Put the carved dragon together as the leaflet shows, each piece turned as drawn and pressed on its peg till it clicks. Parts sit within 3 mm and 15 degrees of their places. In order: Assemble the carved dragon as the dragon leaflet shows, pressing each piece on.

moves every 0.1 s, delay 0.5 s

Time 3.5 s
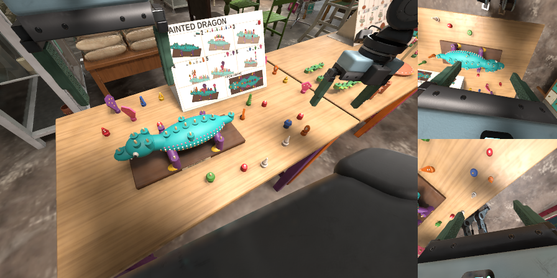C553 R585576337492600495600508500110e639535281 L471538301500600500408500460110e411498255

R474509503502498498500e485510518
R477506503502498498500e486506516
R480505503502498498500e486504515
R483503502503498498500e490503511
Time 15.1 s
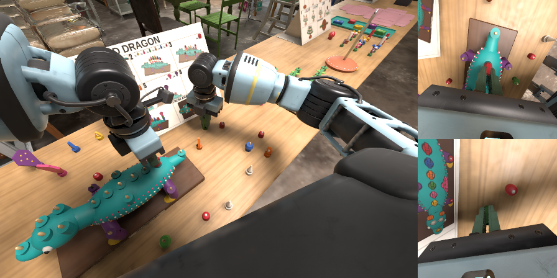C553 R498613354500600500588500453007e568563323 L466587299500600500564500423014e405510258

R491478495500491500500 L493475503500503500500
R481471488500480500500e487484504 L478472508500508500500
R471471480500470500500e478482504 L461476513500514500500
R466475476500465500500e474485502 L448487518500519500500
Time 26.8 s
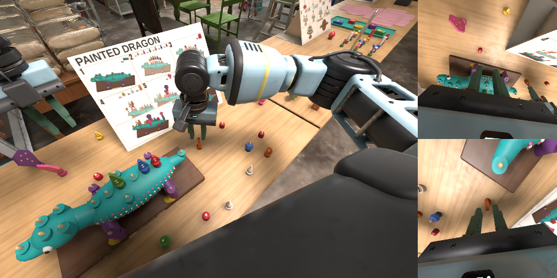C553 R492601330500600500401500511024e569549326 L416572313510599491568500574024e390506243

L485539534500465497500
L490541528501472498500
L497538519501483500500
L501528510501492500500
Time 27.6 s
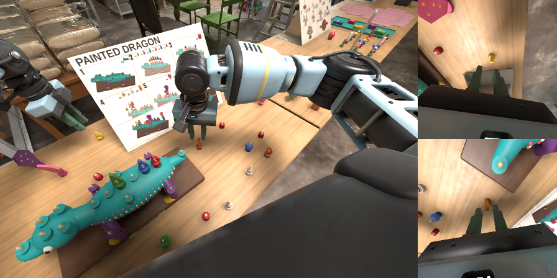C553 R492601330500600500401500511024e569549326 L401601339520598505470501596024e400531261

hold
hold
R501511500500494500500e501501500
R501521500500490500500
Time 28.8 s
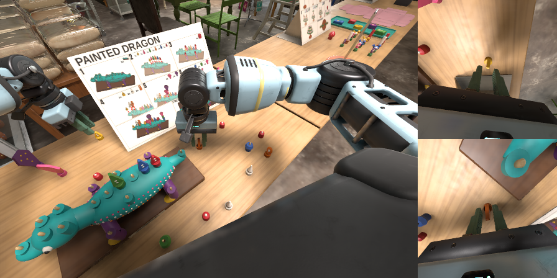C553 R493612330500600500400500501024e569554325 L401605340520598507468500595024e400534261

R498488498500501500500
R496475496500503500500
R489461489500507500500
R482453481500512500500e482476503
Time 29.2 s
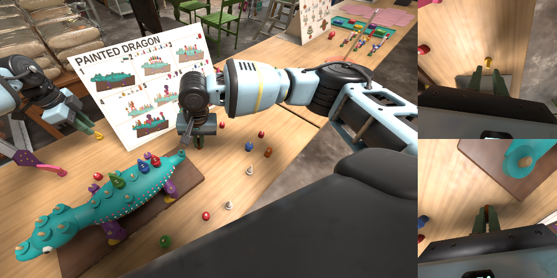C553 R493612330500600500400500501007e569554325 L401605340520598507468500595024e400534261

R477452476500515500500
R474452473500517500500
R472455471500518500500
R471458469500519500500
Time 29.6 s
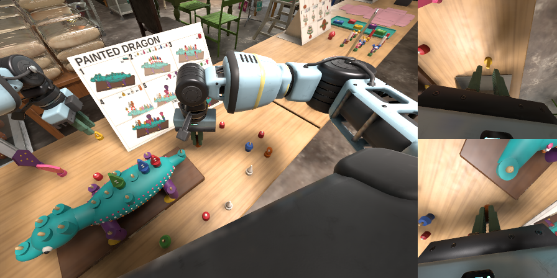C553 R490602327500600500400500507007e567550326 L401605340520598507468500595024e400534261

R469461467500521500500e463473492
R468464465500522500500e463462488
R466473464500523500500e463465484
R467484465499523500500e462478483
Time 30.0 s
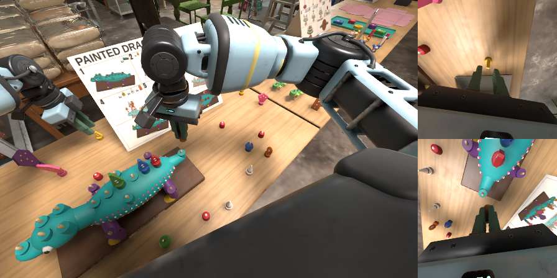C553 R479581316500600500405499531007e555539326 L401605340520598507468500595024e400534261

R472503471499519500500
R480519478500514500500
R488530487500508501500
R495532494500504501500
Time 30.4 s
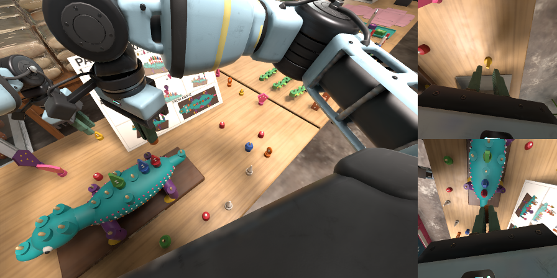C553 R465567301500600501420500560007e538525321 L401605340520598507468500595024e400535262

R499524498
R500513499
R499506500 L500500500
R500504500
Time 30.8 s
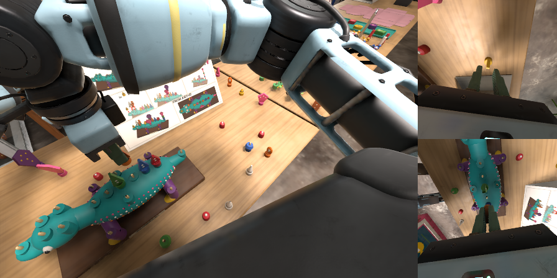C553 R456573291500600500435500576007e528527317 L401605340520598507468500595024e400534261

hold
hold
hold
R500502500 L502509501
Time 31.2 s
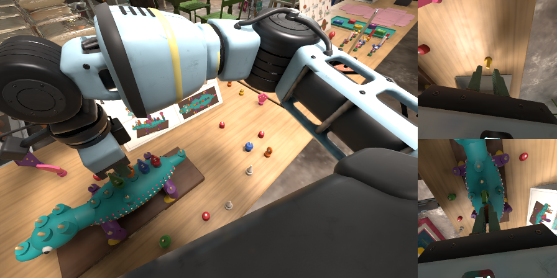C553 R456580290500600500436500577007e527531317 L401605340520598507468500595024e400534261

R500504500 L504517502
R500508500 L504518502
R500510500 L503513502
R500512500 L502509501
R500512500 L501506500
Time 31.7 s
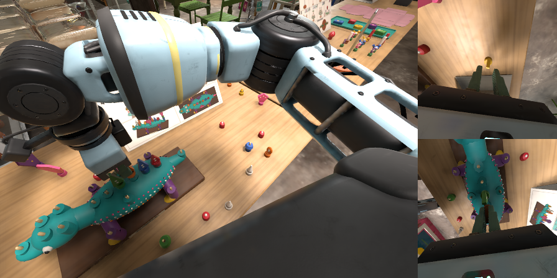C553 R456580290500600500436500577007e527531317 L401605340520598507468500595024e401535262

R500510500
hold
L499501501500500500476
L499500501
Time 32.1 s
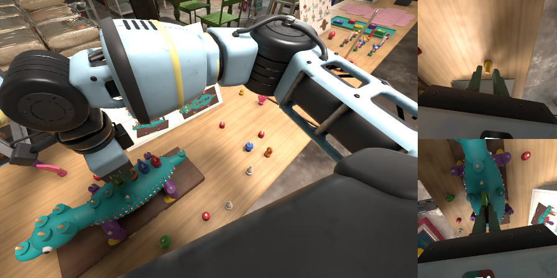C553 R456584290500600500436500577007e527533317 L403612341520598507468500595024e402539263

hold
hold
hold
R500506500
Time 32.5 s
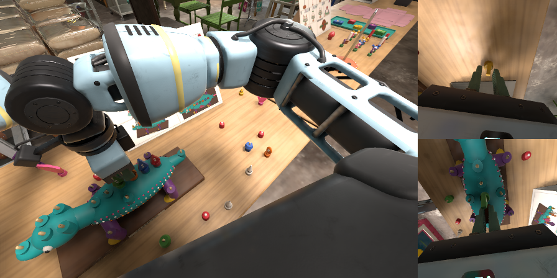C553 R455584290499600500436500577007e527534318 L403613341519598507468500595024e402540263

R500503500
R500502500e501496500
Re501496500
hold
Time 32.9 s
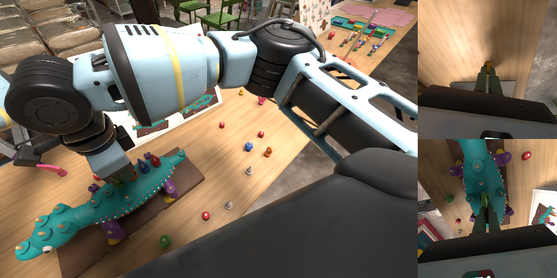C553 R455584290500600500436500577007e527534317 L403613341519598507468500595007e402540263

hold
R500500500500500500500
hold
hold
hold
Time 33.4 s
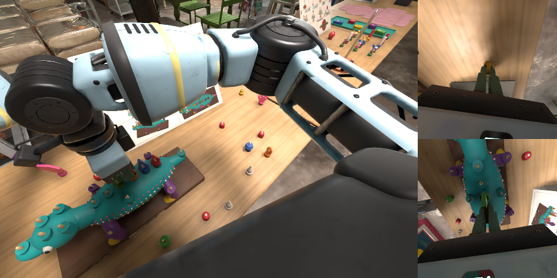C553 R455584290500600500436500577007e527533317 L403613341519598507468500595007e402540263

R500500500500500500511
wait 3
R500495500 L500497499
R500482500 L501487496
R502471504 L502477489
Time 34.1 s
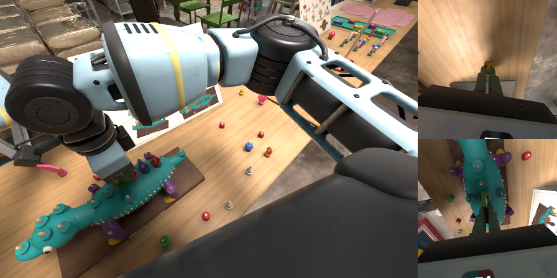C553 R456584290499600500436500577018e527533317 L403613341519598507468500595007e402540263

R507467513 L503473477
R512467521 L505472468
R517471533 L507471461
R523477544 L507472456
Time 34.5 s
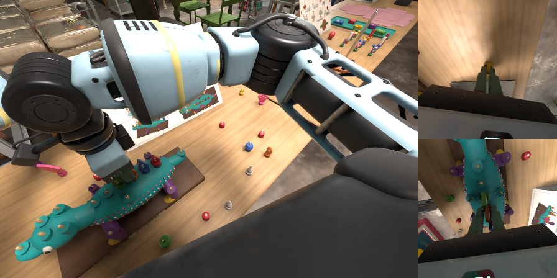C553 R456581290500600500436500577018e528531317 L403611340519598507468500595007e401537262

R523485544e528492508 L506476459e476480464
R519491536 L505482467e482489471
R511496521 L503490481e490495482
R504499509 L501496492
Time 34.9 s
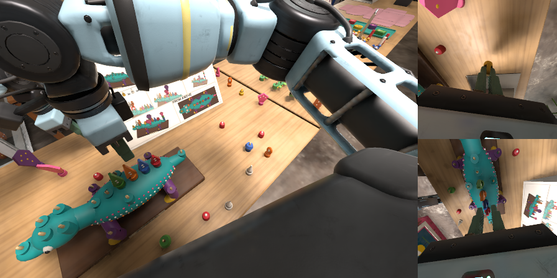C553 R461567299499600500436500577018e534525319 L405599327519598507468499595007e389523250

hold
hold
R500500500
B500498504
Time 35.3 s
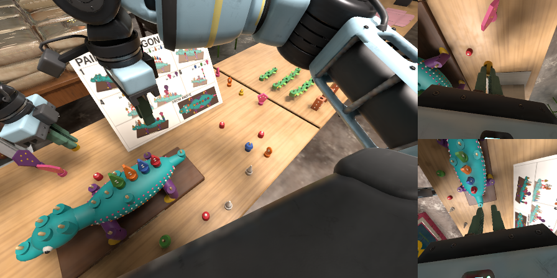C553 R469562314499600500436500577018e544523322 L407591313520598507468500595007e381516237

B499495512
B498490523
B497485533
B497480543
B496477551
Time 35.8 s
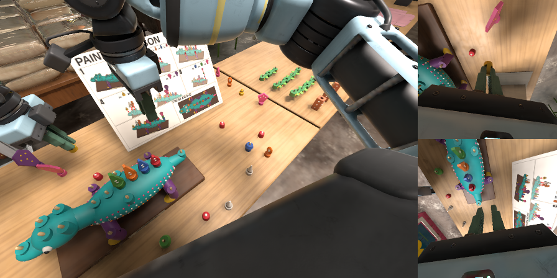C553 R469562315499600500436500577018e544523322 L407591313520598506468500595007e381516237

B496473560
B496470567
B495467572
B495466575
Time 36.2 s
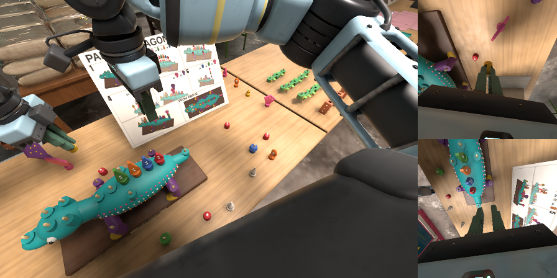C553 R469562315500600500436500577018e544523322 L407591313520598506468500595007e381516237

B495465578
B496465579
B496465578
B496465577
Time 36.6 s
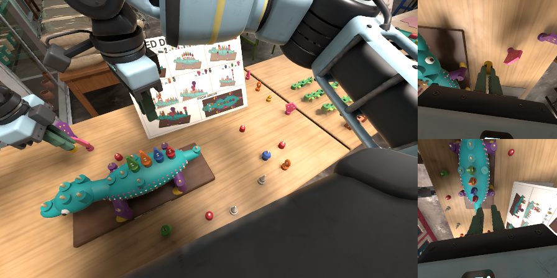C553 R469562315500600500436500577018e544523322 L407591313520598507468500595007e381516237

B495467572
B495470567
B496473561
B497476553
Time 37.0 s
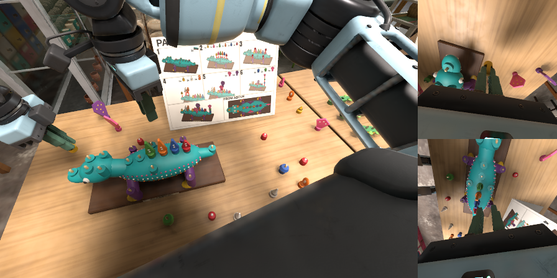C553 R469562315500600500436500577018e544523322 L407591313520598507468500595007e381516237

B497480544
B497484536
B498489525
B499494514
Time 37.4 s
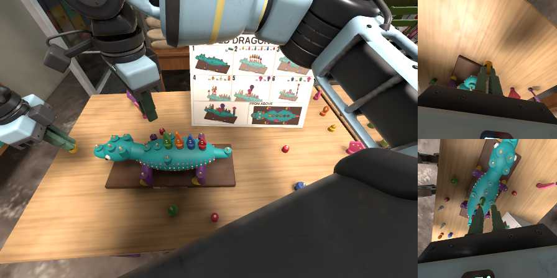C553 R469562315499600500436500577018e544523322 L407591313520598507468500595007e381516237

hold
hold
hold
hold
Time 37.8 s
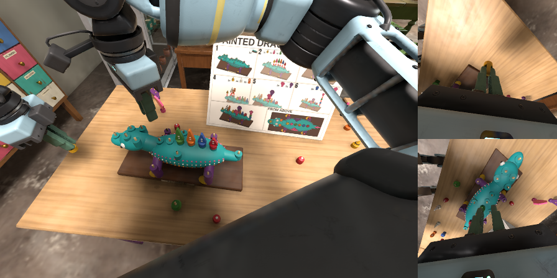C553 R469562315499600500436500577018e543523322 L407591313520598506468500595007e381516236

hold
hold
R514500504500504500506 L507489501500502500500
R530499508500508500500 L517477501500504500500
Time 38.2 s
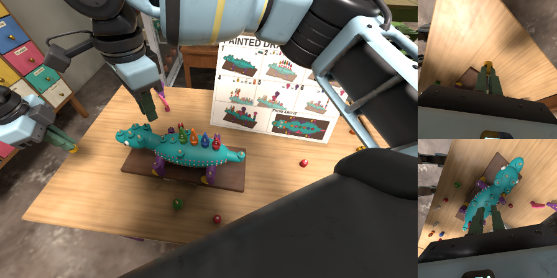C553 R469562315499600500436500577018e544523322 L407591313520598506468500595007e381516237

R545498512500511500500 L535471503500508500500
R554498515500514500500e554500505 L550472504500511500500
R559498517500515500500 L557477505500513500500
R561498516499516500500 L560482506500514500500
R561498516499516499500 L562487505500514500500
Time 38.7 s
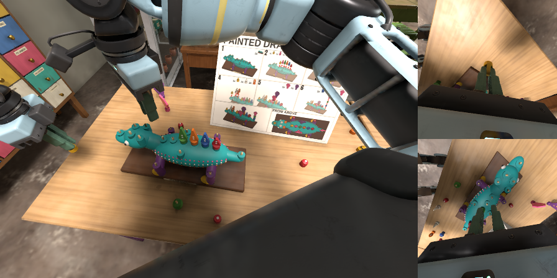C553 R471562315500600500438500578024e547523322 L409589313520598506469500595007e382515237

R562498517500516499500e557504488 L563490505500515500500
R561497516500515499500e556503483 L562497506500515500500e535497528
R561497516500515500500e554505480 L559504505500514499500e536499527
R561497517500515500500e550506477 L544512504500510499500e527505521
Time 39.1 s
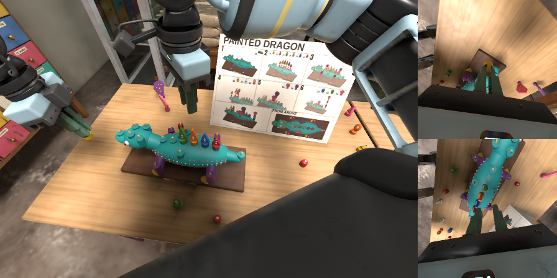C553 R493561321499600501455499589024e568524325 L428577315520598504484500599007e388509242

R561498517500515499500e545507475 L528518503500506500500
R561497517500515499500e542508473 L513516501500503500500
R560497516500515499500e537509473 L504510500
R561497516500516499500e533506472 L500507500
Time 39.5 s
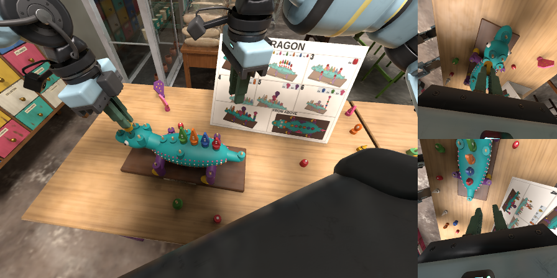C553 R524560329499600500480499598024e600527317 L458574318520598498509500600007e406506257

R561498517500515499500 L499505500
R561498517500515500500
R561497517500515500500
R561496516500516499500
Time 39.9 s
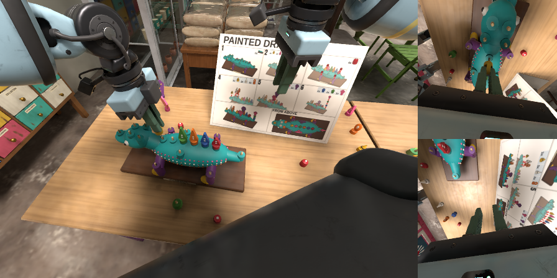C553 R547559336499600501500499600024e615529308 L469579319520598496517501599007e411509261

R561497517500516499500
R561497518500516499500
R561499519500518499500
R560505521501521499500
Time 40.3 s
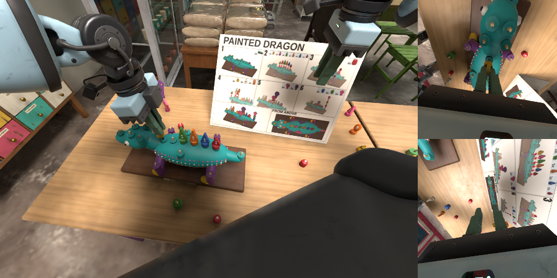C553 R577558344499600500526500597024e630534294 L469582319520598496517500599007e411510262

R557513524501525499500
R555520526500528499500e497498505 Le501500500
R551526527500531499500e493497509
R539536525501534498500
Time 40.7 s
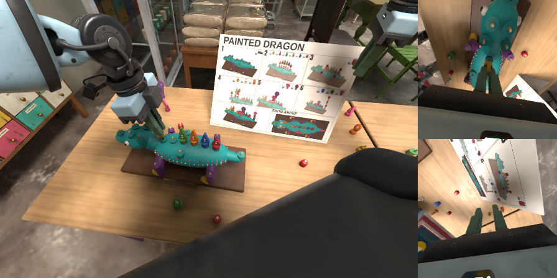C553 R601557350499600500546501589024e634535289 L469582319520598496517500599007e411510262

R526548522501535498500
R517555520501536499500
R512557517501535499500
R508552514501529499500
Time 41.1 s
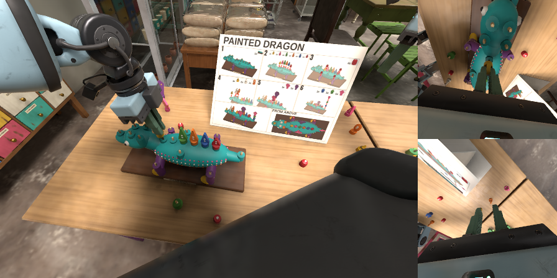C553 R629563361499600499578502562024e633535290 L469582319520598496517500599007e411510262

R505541510501521499500
R501527506501511500500
R499515502
R499507501
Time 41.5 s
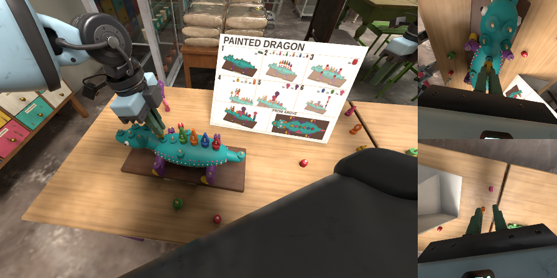C553 R641584369499600499599501513024e630538295 L469581319520598496517500599007e411510262

R499503500
hold
hold
hold
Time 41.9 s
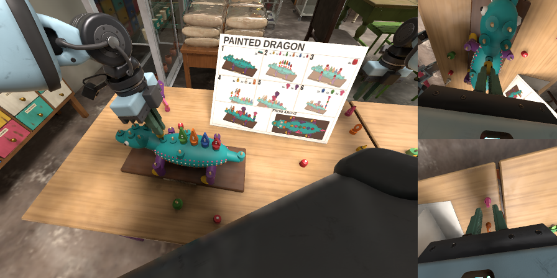C553 R643600373500600500599500487024e627542297 L469582319520598496517500599007e411510262

R501511499500501499500 L502502501
R501522497500502499500 L503504501
R501527497500502500500 L502505501
R500524499e498502503 L500506501
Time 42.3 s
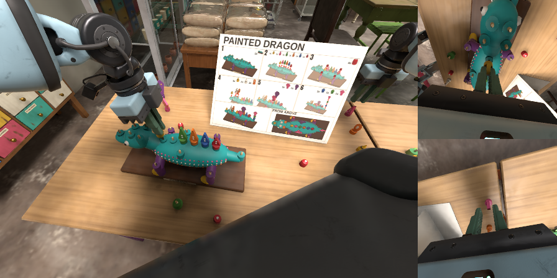C553 R642601373500600500599500488024e628542297 L469582319520598496517500599007e411510262

R499516500e498501502 L500508500
R500507501500500500476 L500510500
R501503500 L500511500
R500501500 L500511500
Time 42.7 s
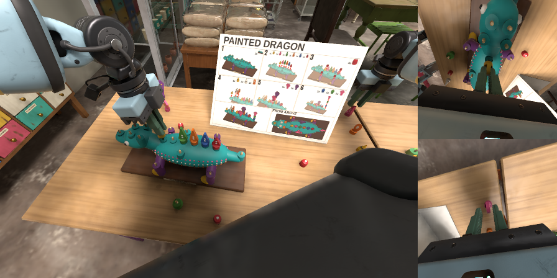C553 R643608372500600500599500485024e628544297 L469583319520598496517500599007e412510262

L500510500
L500509500
L500505500
L500501500
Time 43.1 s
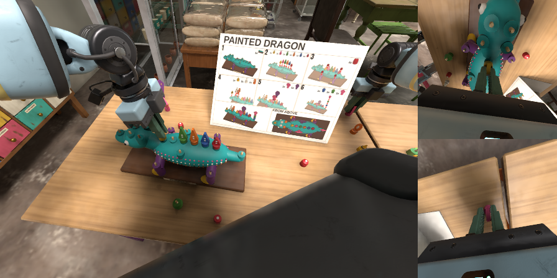C553 R643613372500600500599500485008e627544298 L469586319520598496517500599007e412512263

L500500500
hold
hold
R499486500500498500500 L500500500500500499511
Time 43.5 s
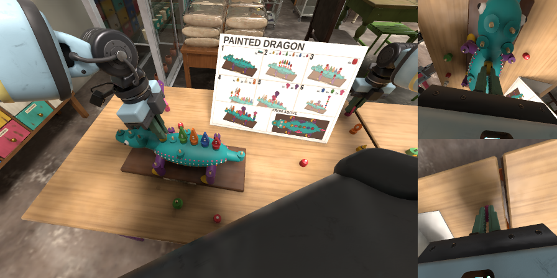C553 R642613372500600500599500485007e627544298 L469586319520598497517500599007e412512263

R498469499500496500500
R496452497500492500500
R493442496500489500500
R490437496500485500500
R487437495499482500500
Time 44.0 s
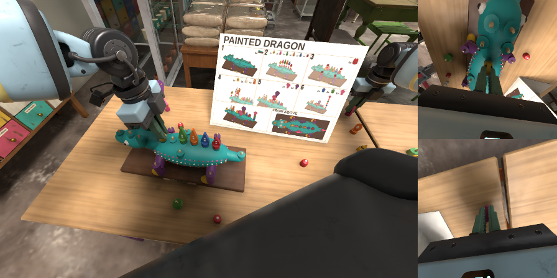C553 R643612372500600500599500486007e627544297 L469586319520598496517500599008e411512263

R483438492499481500500
R477440488499480500500 L500498500
R469448480499482500500e503489493 L498488499500501501500
R460458473499485500500e507492489 L494476497500502501500
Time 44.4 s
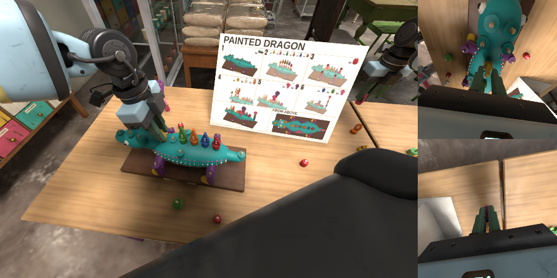C553 R640590371500600501600500499007e630538294 L469586319521598496517500599018e411512263

R455472472500488501500e507494488 L491472488501506501500
R452484475499491501500e505493491 L490474477501510502500e492490492
R446493478499491501500 L489481465501515504500e483484480
R437497480499490501500 L488489452502521506500e480480474
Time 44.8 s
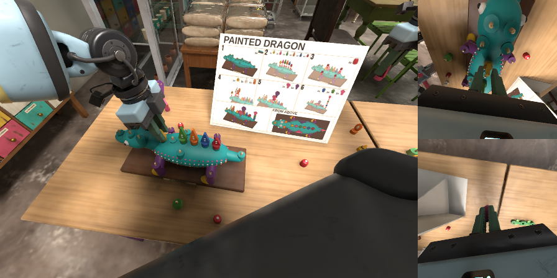C553 R632564366500600501596499528007e631533292 L469586319521598496517500599018e411511262

R434501481499489500500 L488496443503525506500e477483472
R435505482499489501500 L489506440503526506500e478490474
R435505483499488501500 L490510442504526505500e477497476
R435506483499487501500 L492514443504525505500e476508481
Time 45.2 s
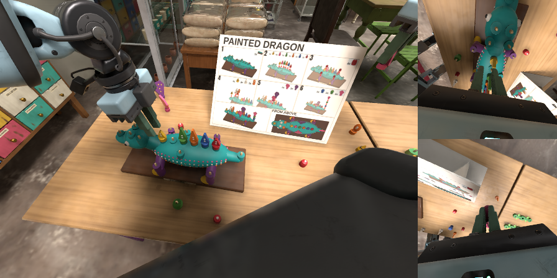C553 R616554357501600501591499542007e634532289 L466576314518598495525500597018e408507258

R435506483499487501500 L494514452503521504500
R435507483499487501500 L495512465502516503500
R436507483499487501500 L497507480502509502500
R436507483499487501500 L499503491
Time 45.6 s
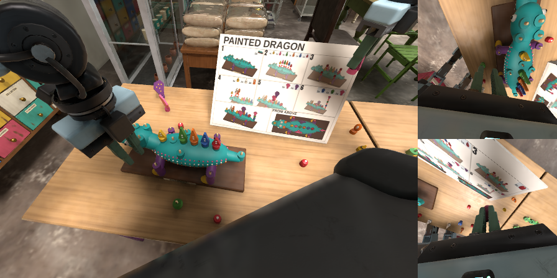C553 R585554347501600501582499558007e630527293 L461574288507600496561499579018e396500244

R435507483499487501500 L500500498499501500500
R435508483499487501500
R436508483500487501500
R435507483500487501500e449488521
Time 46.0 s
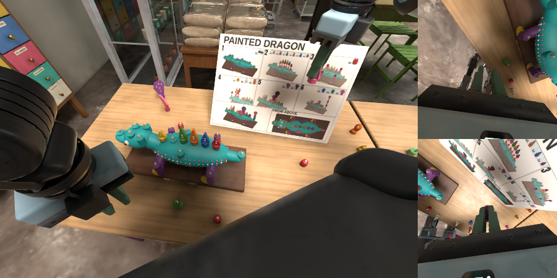C553 R561555341501600501571499571007e622523301 L459579270501600500580500560018e391502240

R436506483500487501500e446487517
R437505483500487501500
R436505483499487500500
R436506484500487500500e438498507
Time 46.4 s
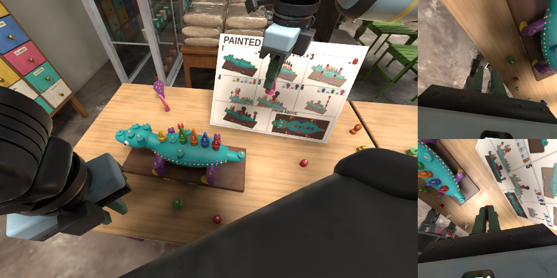C553 R530558333501600500553499585007e600517315 L458580268500600500582500557018e390502239

R440513484500488501500e442502503
R448523486500491501500e451508501
R463533490500493501500e464513501
R480538495500495501500
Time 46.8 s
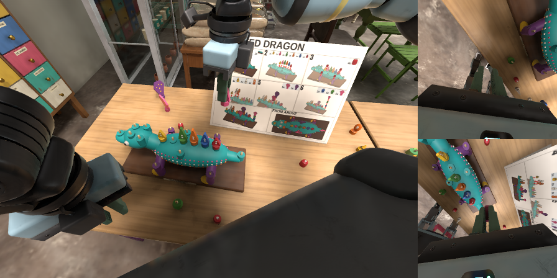C553 R503561325500600501536499593007e575514321 L458580268500600500582500557018e390502240

R493532499
R499518500
R500509500
R500505500
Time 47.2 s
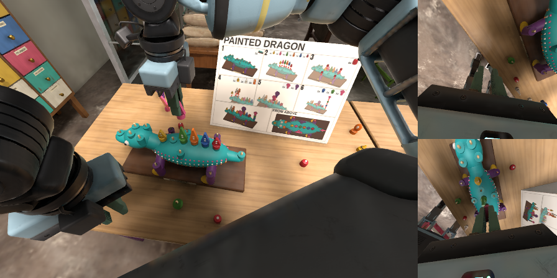C553 R478568319500600500520500598007e553516322 L458580268500600500582500557018e390502240

R500503500
hold
hold
R500500500
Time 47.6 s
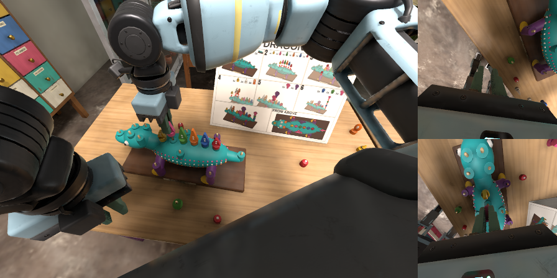C553 R475579318500600500517500599007e551521323 L458580268500600500582500557018e390502239

R500503501
R500506501500501500500
R500509500
R500511500500501500500
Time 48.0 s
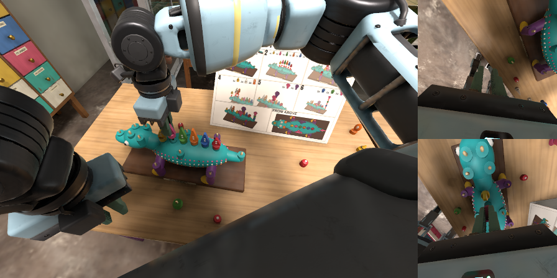C553 R475580318500600500517500599007e551522323 L458580268500600500582500557018e390502239

R500512500
R500512500
R500510500
hold
R500506500
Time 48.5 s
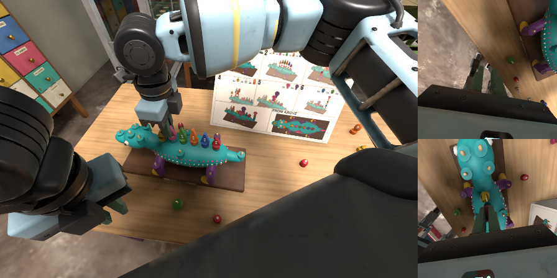C553 R475583318500600500518500598007e551523323 L458580268500600500582500557018e390502239

R500502500
hold
L500500500
hold
